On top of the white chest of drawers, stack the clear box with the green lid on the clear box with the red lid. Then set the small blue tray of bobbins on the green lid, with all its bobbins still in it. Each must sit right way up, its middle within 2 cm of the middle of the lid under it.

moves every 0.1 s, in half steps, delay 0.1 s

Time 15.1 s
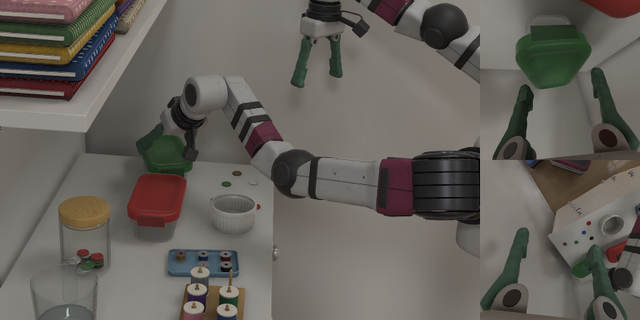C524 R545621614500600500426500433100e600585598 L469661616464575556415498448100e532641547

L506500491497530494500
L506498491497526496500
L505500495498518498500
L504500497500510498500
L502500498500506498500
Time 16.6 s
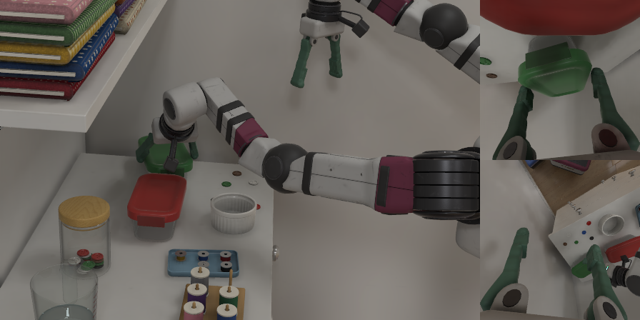C524 R545621614500600500426500433100e600585598 L470667615482577561404500472100e528637544

L502500500502500500484
hold
hold
hold
hold
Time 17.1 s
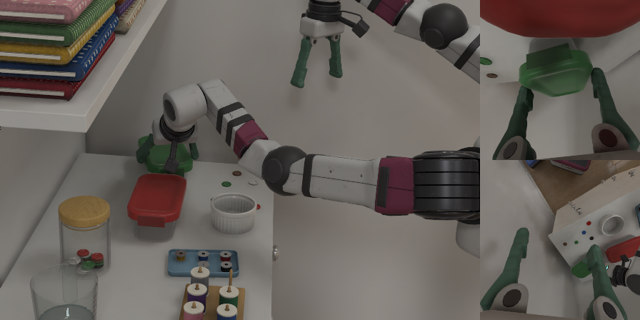C524 R545621614500600500426500433100e600585598 L470667615482577562404500472099e528638544

hold
hold
hold
hold
hold
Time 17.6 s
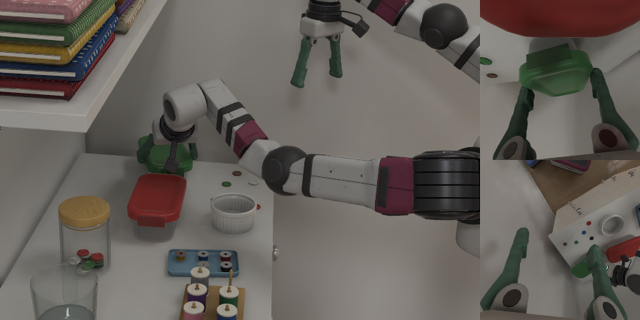C524 R545621614500600500426500433100e600585598 L470667615482576562404500472097e528638544

L502476500500502500500
L504450499500504500500
L508426498500510500500
L511414492500516500500
L508424478500518500500
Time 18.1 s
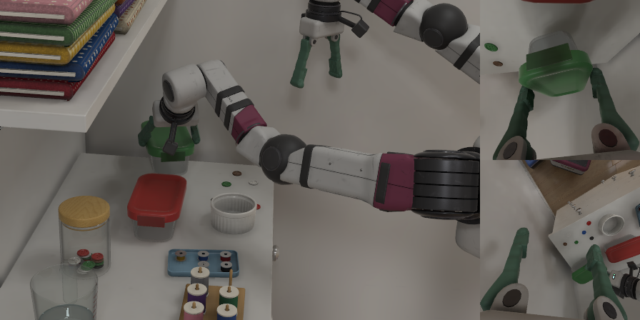C524 R545621614500600500426500433100e600585598 L471655615486577563403500478097e526633544

L502444461500518500500
L496464438500518500500
L490480418500518500500
L487492405500518498500
L488500398500518498500
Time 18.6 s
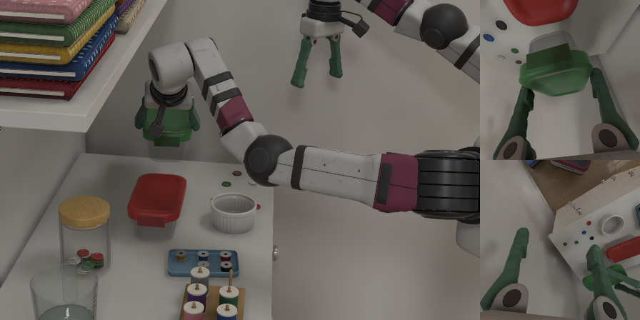C524 R545621614500600500426500433100e600585598 L471643599496577564400499494097e519630535

L492506396500518500500
L492510398500516500500
L494512405500514498500
L496512417500512498500
L499508441500510498500
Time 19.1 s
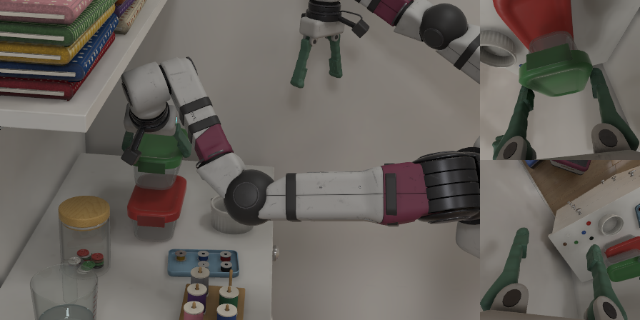C524 R545621614500600500426500433100e600585598 L468645572505577564400499509097e511635510

L499506464
L498504482500502500500
L500502492
hold
hold
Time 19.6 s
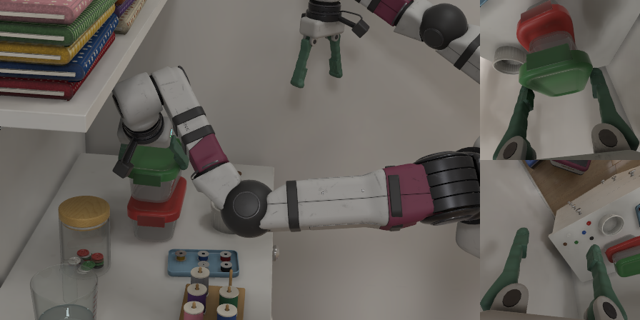C524 R545621614500600500426500433100e600585598 L468646565508577564401500513097e510635501

L501508496500506500500
L501516494500510500500
L501516496502508500500
L502512498500506500510
hold
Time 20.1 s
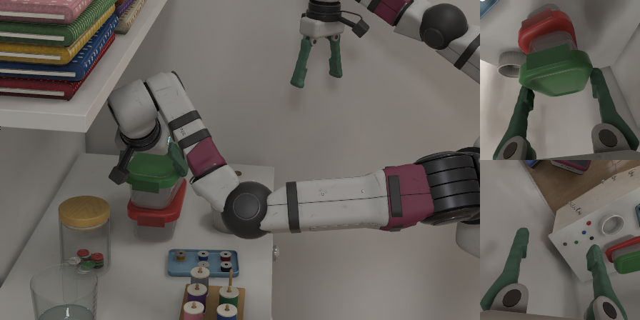C524 R545621614500600500426500433100e600585598 L468650564512576563402500518097e510635501

hold
hold
hold
hold
L498486492500500502492
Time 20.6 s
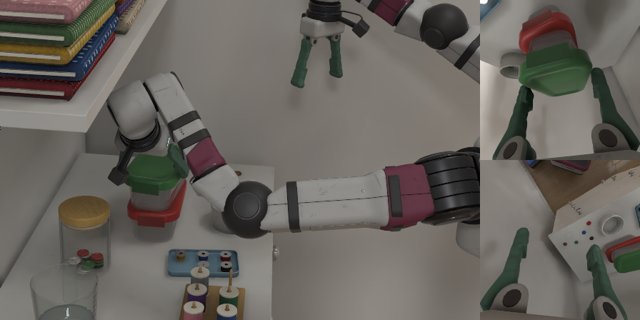C524 R545621614500600500426500433100e600585598 L468650564512577563402500519100e510635502

L500474490499502504500
L508478500496504511500
L518490517494506520500
L523502534492508530500
L527506544489510539500
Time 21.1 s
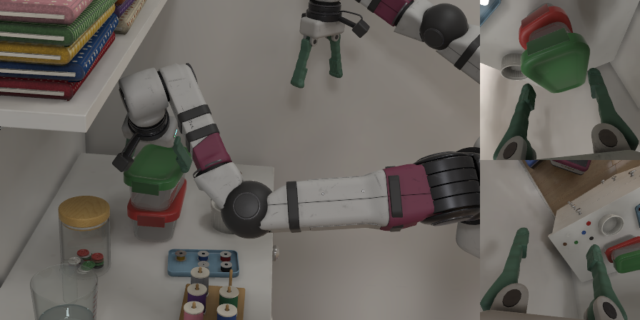C524 R545621614500600500426500433100e600585598 L471646565505580560403489523092e510635501

L528510550487510547500
L528510551486512554500
L525514544487514558500
L521518533487514560500
L520520506485516560500
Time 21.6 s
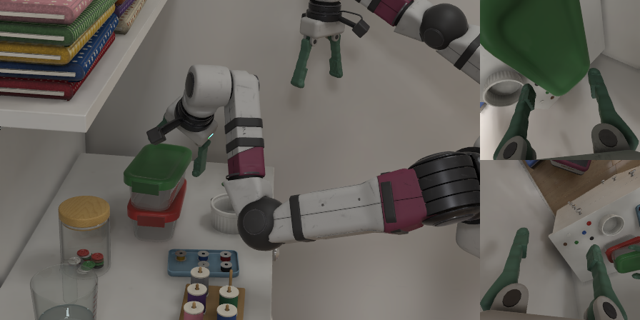C524 R545621614500600500426500433100e600585598 L478649578471581551423448537092e517650516

L523522481483518558500
L526520458481518557500
L532520443476518556500
L533524430468518553500
L532528422458518547500
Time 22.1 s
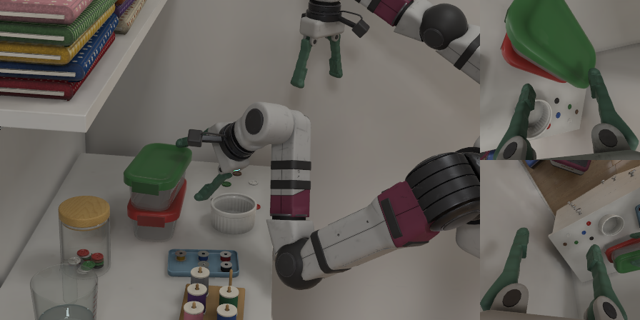C524 R545621614500600500426500433100e600585598 L486654569439564546467426559092e534671521

L523536420448514537500
L513544420440508528500
L505546424437504523500
L502544428438502518500
L500538437443500513500
